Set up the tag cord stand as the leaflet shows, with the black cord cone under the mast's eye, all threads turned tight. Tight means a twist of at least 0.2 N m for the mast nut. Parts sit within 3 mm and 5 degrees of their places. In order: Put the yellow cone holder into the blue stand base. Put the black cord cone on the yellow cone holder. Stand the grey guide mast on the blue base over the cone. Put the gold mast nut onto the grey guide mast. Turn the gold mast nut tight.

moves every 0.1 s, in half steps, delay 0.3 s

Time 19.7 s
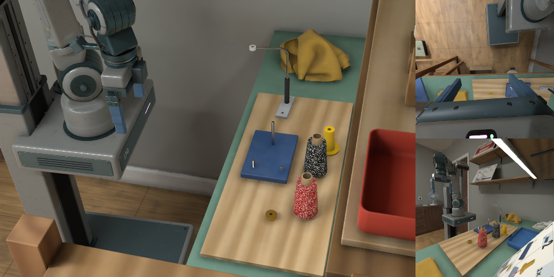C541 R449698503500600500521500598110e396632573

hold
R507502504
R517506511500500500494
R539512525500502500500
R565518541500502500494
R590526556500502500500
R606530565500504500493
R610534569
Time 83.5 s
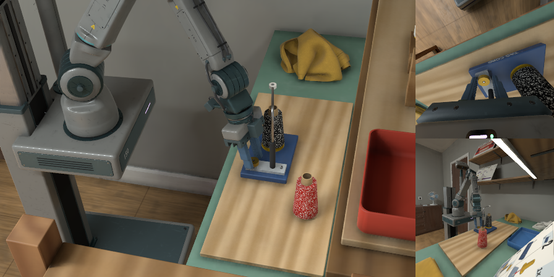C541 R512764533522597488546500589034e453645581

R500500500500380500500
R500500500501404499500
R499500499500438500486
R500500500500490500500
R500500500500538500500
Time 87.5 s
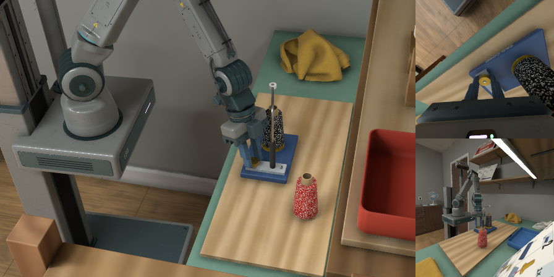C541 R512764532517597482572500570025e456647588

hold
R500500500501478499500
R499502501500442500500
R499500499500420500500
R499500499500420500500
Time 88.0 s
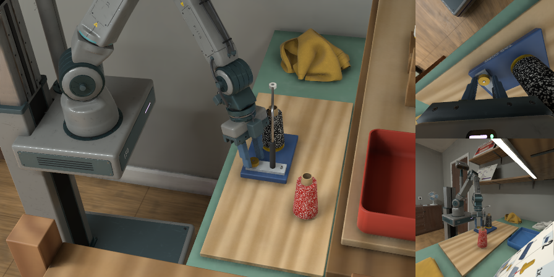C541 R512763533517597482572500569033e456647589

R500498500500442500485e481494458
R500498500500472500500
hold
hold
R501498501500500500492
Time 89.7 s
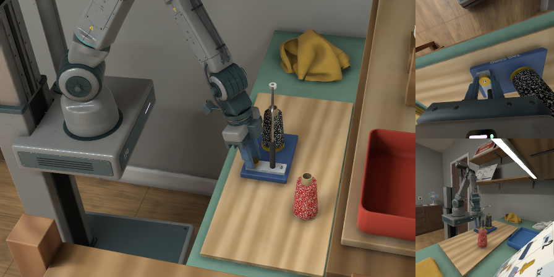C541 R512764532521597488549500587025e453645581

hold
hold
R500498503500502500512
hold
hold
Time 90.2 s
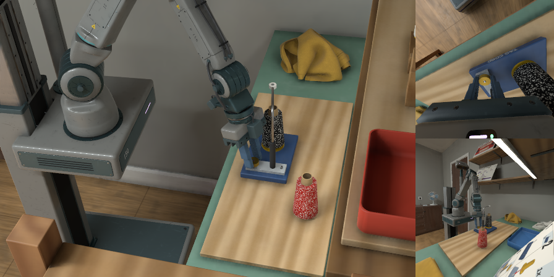C541 R512764532520597485561500579026e454645584

hold
hold
R499494501
R496484504500500500503
R489470509
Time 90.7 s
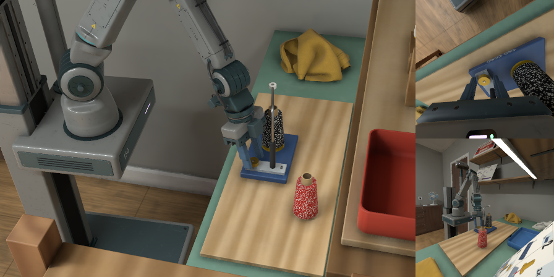C541 R512763533520597484562500579038e454645585

R478458515500500500505
R470452524
R463450531500500500507
R457450534
R455452537500502500505
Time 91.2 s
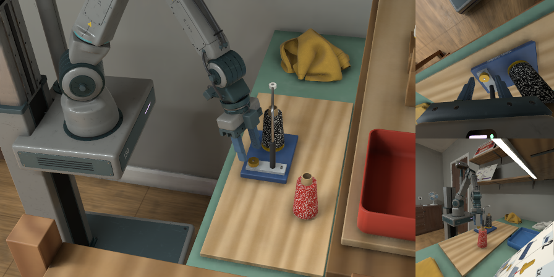C541 R509757535520597484562500579046e449642587

R457456534
R464464530501500501500
R474474519
R483484512
hold
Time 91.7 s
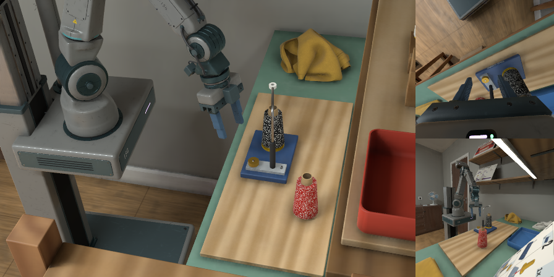C541 R499744544520597484562500578058e429634589

R499498501500500500503
R500500500
hold
hold
hold
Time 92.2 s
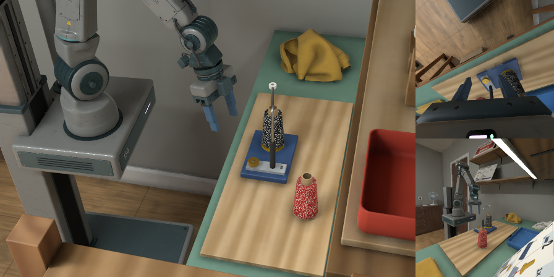C541 R496742546520597485562500579061e420632586

hold
hold
hold
hold
hold
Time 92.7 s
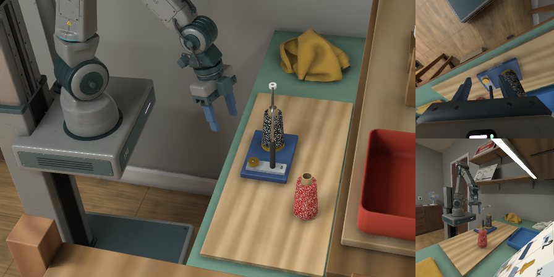C541 R496741546520597485562500579061e420632586

hold
hold
hold
hold
hold
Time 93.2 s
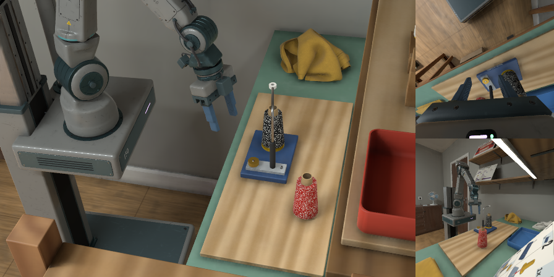C541 R496741546520597485562500579061e420632586

done
